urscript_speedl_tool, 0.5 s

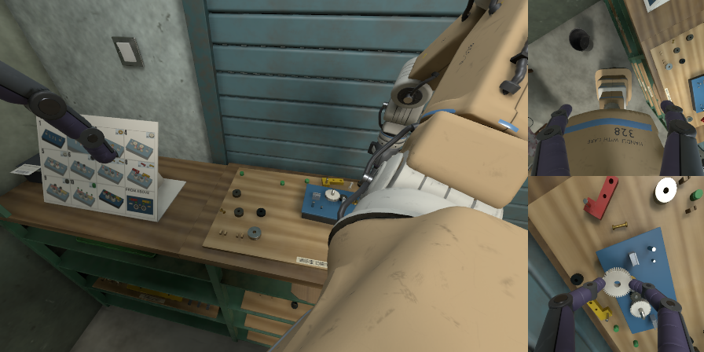R 318 436 471, 1 100 1, -64 1 -77, 33, tips 0 -23 146, 0 26 146. L -189 106 102, 0 100 0, 58 0 81, 126, tips 0 75 146, 0 -74 147. Base. Head -54 40. Camera 543, 0 65 76, 100 0 0

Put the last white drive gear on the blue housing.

speedl(in_tool([-0.038, 0.051, 0.014, -0.01, 0.01, -0.01]), a=5) # right
rq_move(217) # right
set_thumb([0.000, 0.000, 0.000]) # right
set_index([0.000, 0.000, 0.000]) # right
speedl(in_tool([0.000, 0.001, 0.000, 0.00, 0.00, 0.00]), a=5) # left
rq_move(0) # left
set_thumb([0.000, 0.000, 0.000]) # left
set_index([0.000, 0.000, 0.000]) # left
set_base([0.000, 0.000, 0.000])
set_head([0.00, 0.00])
